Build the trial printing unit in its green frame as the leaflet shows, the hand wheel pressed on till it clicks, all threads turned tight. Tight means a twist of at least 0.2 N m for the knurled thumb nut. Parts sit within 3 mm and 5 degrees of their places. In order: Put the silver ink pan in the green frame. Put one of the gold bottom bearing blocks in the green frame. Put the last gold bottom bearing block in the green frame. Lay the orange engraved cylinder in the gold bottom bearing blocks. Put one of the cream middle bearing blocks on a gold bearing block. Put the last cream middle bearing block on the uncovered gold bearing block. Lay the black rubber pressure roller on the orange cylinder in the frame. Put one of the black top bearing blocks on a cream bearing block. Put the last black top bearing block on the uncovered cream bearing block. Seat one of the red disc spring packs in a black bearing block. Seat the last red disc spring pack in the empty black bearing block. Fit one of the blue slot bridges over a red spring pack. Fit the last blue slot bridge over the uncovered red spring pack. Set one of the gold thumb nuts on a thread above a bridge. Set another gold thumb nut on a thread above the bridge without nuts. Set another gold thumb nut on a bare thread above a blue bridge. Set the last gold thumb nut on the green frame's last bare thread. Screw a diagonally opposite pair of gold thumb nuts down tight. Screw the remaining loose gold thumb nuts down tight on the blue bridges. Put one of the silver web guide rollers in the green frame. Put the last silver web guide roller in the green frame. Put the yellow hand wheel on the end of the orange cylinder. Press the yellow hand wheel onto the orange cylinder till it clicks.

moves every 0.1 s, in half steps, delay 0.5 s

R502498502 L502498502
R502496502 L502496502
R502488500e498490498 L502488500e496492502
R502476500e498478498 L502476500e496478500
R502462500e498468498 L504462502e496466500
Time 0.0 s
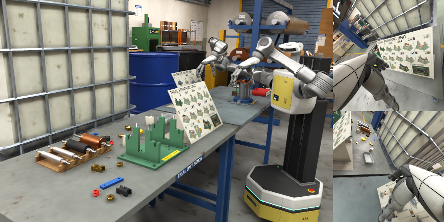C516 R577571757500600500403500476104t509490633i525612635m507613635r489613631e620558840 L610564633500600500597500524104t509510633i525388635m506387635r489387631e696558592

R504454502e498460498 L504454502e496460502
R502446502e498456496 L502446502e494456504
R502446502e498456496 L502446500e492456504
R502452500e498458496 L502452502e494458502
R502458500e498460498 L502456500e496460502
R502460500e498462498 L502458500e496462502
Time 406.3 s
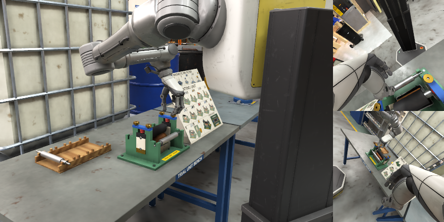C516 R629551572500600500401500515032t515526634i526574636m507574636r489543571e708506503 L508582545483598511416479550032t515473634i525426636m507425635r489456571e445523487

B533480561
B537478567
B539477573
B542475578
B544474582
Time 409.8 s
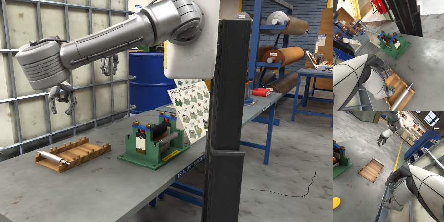C516 R427554626500600500443500418039t514523634i526578636m507578636r489543571e522504672 L404573507488599496426488433032t515473634i525426636m507425635r489456571e430522419

R443554396 L532478363508448488500e625444400
R447556392500498504500 L534480363506450490500e629434414
R454556390 L538484365504454492500e626420430
R458556391 L540482367500456494500
R464558389 L544480369496458494500
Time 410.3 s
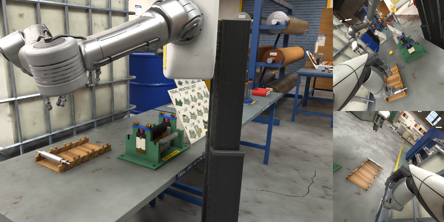C516 R407566604501600500443501418039t514523634i526578636m507578636r489543571e496520666 L408562482499599510465509407032t515473634i525426636m507425635r489456571e453518388

R470560387500498502500 L548478372494458494500
R476560387 L552476376492458494500
R482558387 L552476382488460496500
R488560386 L549478394484462497500
R492560386 L543482411484466497500
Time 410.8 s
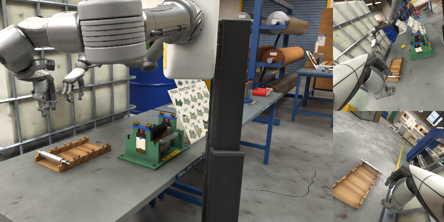C516 R393580578501600500444501417039t514523634i526578636m507578636r489543571e476540650 L416557447501599516509515402032t515473634i525426636m507425635r489456571e486498366

R498562386 L532488439486474498500
R504560386 L519494465490482498500
R509554396 L513498484
R511546414
R510534442498500502500
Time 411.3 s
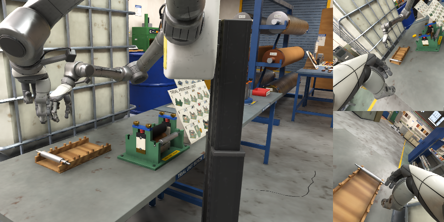C516 R386596549501600501445501416039t514523634i526578636m507578636r489543571e463554628 L428552415499600508544507411032t515473634i525426636m507425635r489456571e508458368

R509522468
R506510488 L504496504498500500500
hold
L502498502
hold
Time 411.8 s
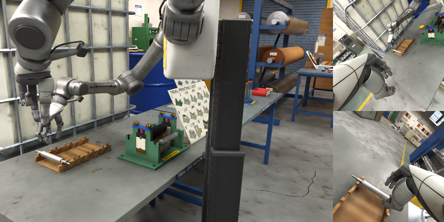C516 R385610522501600501445501417039t514523634i526578636m507578636r489543571e459563606 L432551405500600501556501417032t515473634i525426636m507425635r489456571e510445374

hold
hold
hold
R502498504 L504496506
R502498506 L504496508
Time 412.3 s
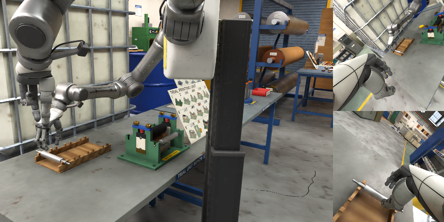C516 R386614518500600500445500416039t514523634i526578636m507578636r489543571e460565602 L432551406500600500556500417032t515473634i525426636m507425635r489456571e510445374

hold
hold
hold
R502508500
R502520500
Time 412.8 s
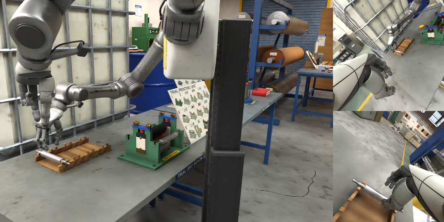C516 R386614518500600500445500416039t514523634i526578636m507578636r489543571e460565602 L432551406500600500556500417032t515473634i525426636m507425635r489456571e510445374

R502536500
R502546500
R504546500
R502540502t500502500i500498500m500498500
R502528502t500504499i500497499m500498499
R502516502t501508499i499495499m499496499r500500498
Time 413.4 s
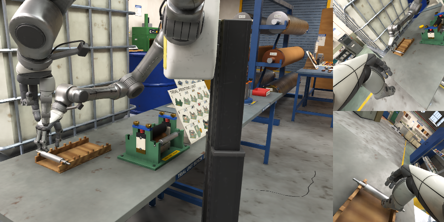C516 R386617518500600500445500416039t514523634i526578636m507578636r489543571e460566602 L432551406500600500556500417032t515473634i525426636m507425635r489456571e510445374

R502506502t500501500i499500500m500499500r500501500
Rr500500501
Rr500500501
Rt500500501i501498500m500499500
Rt501504500i501494500m500495500
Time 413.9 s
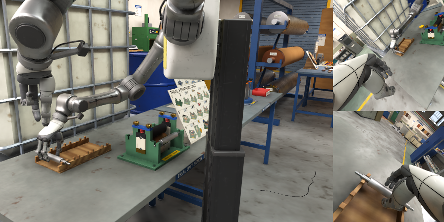C516 R386627518500600500445500416035t514525634i526576635m507577635r489543571e462568599 L432551406500600500556500417032t515473634i525426636m507425635r489456571e510445374

Rt501508500i501491500m500492500
Rt501505500i500495500
Rt501504500i500494500m500495500
Rt500506499i499495499m500497499
Rt502523492i498488496m499489495r500500497
Rt504538483i497481492m499483491
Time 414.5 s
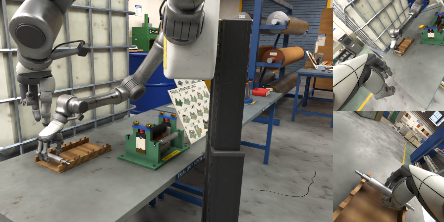C516 R386627518500600500445500416031t515526634i526574636m507575635r489543571e462568599 L432551406500600500556500417032t515473634i525426636m507425635r489456571e510445374

Rt505539482i497481492m499482491r500500497
R502496500t504538482i497479492m499481491r500500497
R502494500t504537483r500500497 L504498502
R502486500t504536484i496481493m498482492r500500497
R502478502t503533486i495482493m498483493r500501497
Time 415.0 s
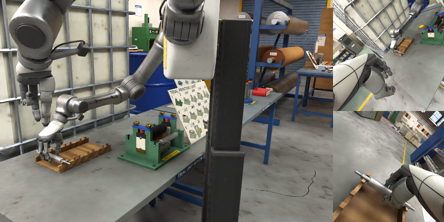C516 R386627518500600500445500416020t515532634i526567636m507568635r489543571e462568599 L432551406500600500556500417032t515473634i525426636m507425635r489456571e510445374

R502464502t503530488i496484494m498485494r500501497
R502454502t503528489i497485494m498486494r500501497
R502456502t502526490i498485495m498487494r500501497
R502468502t502525491i498486496m499488495
R502482502t502524491m499488495r500501498
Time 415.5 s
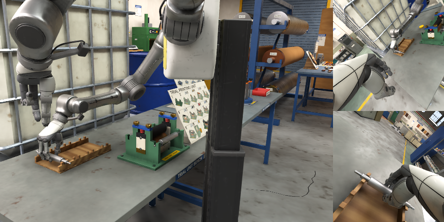C516 R386627518500600500445500417017t516533634i527567635m508568635r489544566e462568599 L432551406500600500556500417032t515473634i525426636m507425635r489456571e510445374

Rt502524491r500501499
Rt502524491i498487495
R502496500t502524492m499489495
Rt502525491m500488495
Rt502527490i498486495
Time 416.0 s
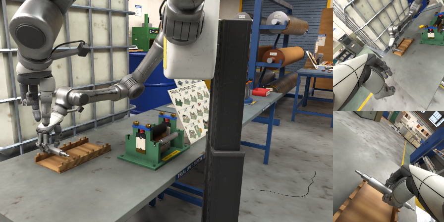C516 R386618518500600500445500416018t516533634i526567636m507568635r489545561e461567602 L432551406500600500556500417032t515473634i525426636m507425635r489456571e510445374

Rt502528489m499487495
R502496500t502529489i497485495m499487494
Rt502529489
Rt502529489
Rt502529489
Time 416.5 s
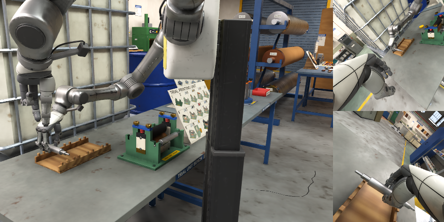C516 R386617518500600500445500416018t516532634i526567635m507567635r489546560e461566602 L432551406500600500556500417032t515473634i525426636m507425635r489456571e510445374

Rt502528489
R504496502500496500500t502528490m499487495
R506494504498490502500t502528490
R510490508494478502500t502528490i498486495
R520488515490464504500t502528490
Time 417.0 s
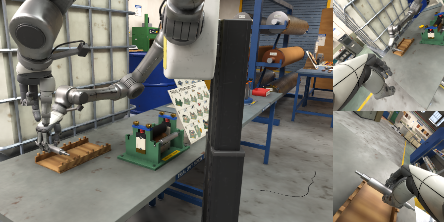C516 R386617517500600500445500416018t516533634i525567636m507567635r489546560e461566602 L432551406500600500556500417032t515473634i525426636m507425635r489456571e510445374

R531484521488454504500t502527490m499488495e486470550
R547482530486448504500t502526490i498487495
R563480538484444501500t501526491
R577478547484442499500t501526491
R586478553484440497500t501526491i498487496
R596478557484440495500t501526490
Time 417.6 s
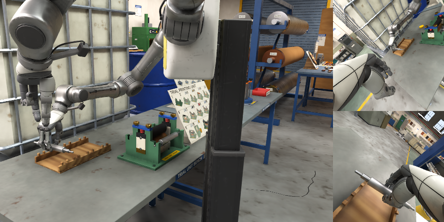C516 R388616518498600497458496409018t516533634i526567635m508567635r489546560e459563606 L432551406500600500556500417032t515473634i525426636m507425635r489456571e510445374

R604480561484442493500t502527490
R610480564484442491500t501526491
R614480566486440490500t501526491
R616480566488440490500t501526491
R616482566488442488500t501526491
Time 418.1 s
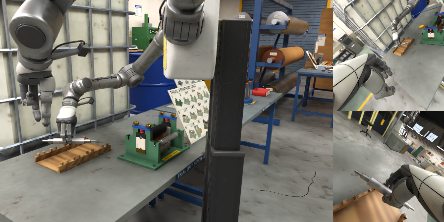C516 R405612527500599484506484401018t516532634i526567635m508567635r489546560e459554623 L432551406500600500556500417032t515473634i525426636m507425635r489456571e510445374

R614484564488442486500t501526491m498489495
R614488564492448486500t501525491i498488496
R614488564494456488500t501525491
R612492562496470492500t501526491
R608498560498482494500t501527490
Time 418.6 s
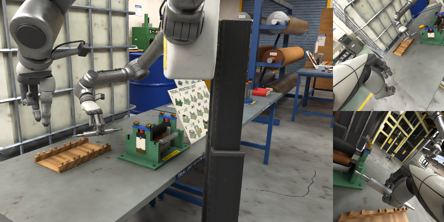C516 R433607542515596475552471419018t516532634i526566636m508567635r489546560e466549636 L432551406500600500556500417032t515473634i525426636m507425635r489456571e510445374

R592506551t501527490i497487495
R569514538t501527490
R541518521t501527490
R520516511t501528489m500488495
R506510504t501529489i498486495
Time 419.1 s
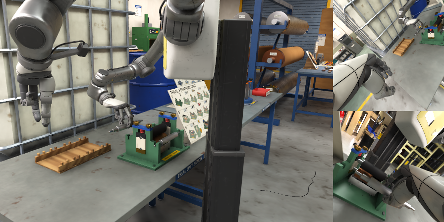C516 R462604557532592478576461448018t516532634i526566636m506567635r489546560e474545645 L432551406500600500556500417032t515473634i525426636m507425635r489456571e510445374

R502504502t501529489
Rt501529489
Rt501529489
Rt501529489
Rt501528489
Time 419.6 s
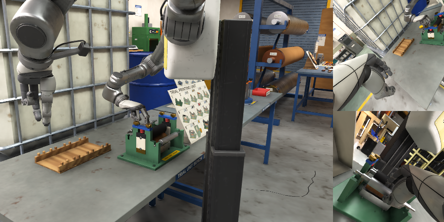C516 R477607565534591479577460450018t516532634i525567635m506567635r489546560e485544652 L432551407500600500556500417032t515473634i525426636m507425635r489456571e510445374

Rt501528489
Rt501528489
R502500502t501528489
Rt501528489
Rt501528489
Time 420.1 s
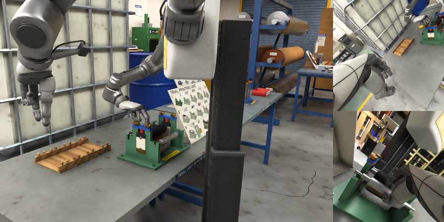C516 R477608565535591479577460450018t516532634i526567635m507567635r489546560e485544651 L432551407500600500556500417032t515473634i525426636m507425635r489456571e510445374

Rt500528489
Rt500529489
R502500498498500500500t500529489
R504502498496502502500t500529489
R504504498t500528489
R502506500t500528489
R502508500t500528489
R502508502t500528489
R502508502t500528489
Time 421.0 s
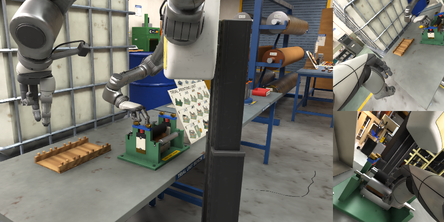C516 R477609565535591478577459451018t516532634i526567635m507567635r489546560e485544651 L432551407500600500556500417032t515473634i525426636m507425635r489456571e510445374

R502508502t500528489
R502508500t500528489
R502508500t500528489
R500508500t500528489
R502508502t499528489
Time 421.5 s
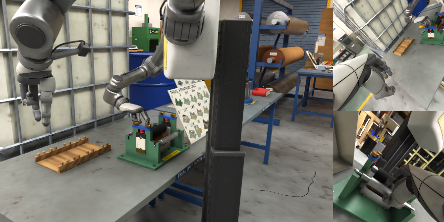C516 R477611565534591477577459450018t516532634i526567635m507567635r489546560e486545651 L432551406500600500556500417032t515473634i525426636m507425635r489456571e510445374

R502508502t499528489
R502506502t499528489
Rt499528489
Rt499528489
Rt499528489
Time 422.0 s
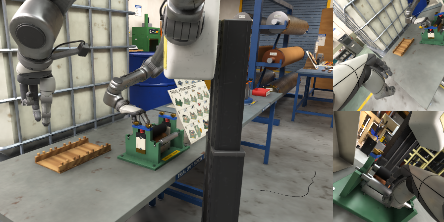C516 R477613565534591477577459450018t516532634i526567635m507567635r489546560e486546650 L432551407500600500556500417032t515473634i525426636m507425635r489456571e510445374

Rt499528489
R502500500t499522493i499489497m500491497
Rt499507498i500496499m500497499
Rt500499500i499500500m499500500
Ri499501500m499500500
Rm500501500
Rt500500499i500501500
Rt500498499i500503499m500503499
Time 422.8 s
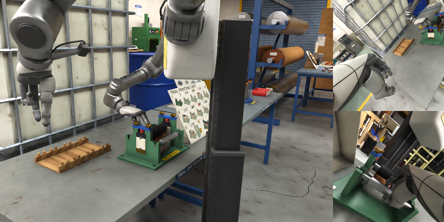C516 R477615565534591477577459450018t516533634i526567635m507567635r489546560e487547650 L432551406500600500556500417032t515473634i525426636m507425635r489456571e510445374

Rt499495500i500507499m500506499r500499503
Rt499495501i500506500m500505500r500498506
Rt500498501r500498508
R502498502r500498507
R502490502i500499500r500499505
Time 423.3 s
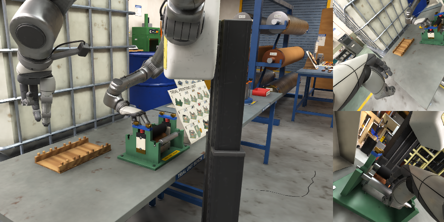C516 R477615565534591477577459450022t515530634i526569636m507569636r489546560e487547650 L432551406500600500556500417032t515473634i525426636m507425635r489456571e510445374

R502478502r500500503
R502466502
R502460502
R502462500
R502470500
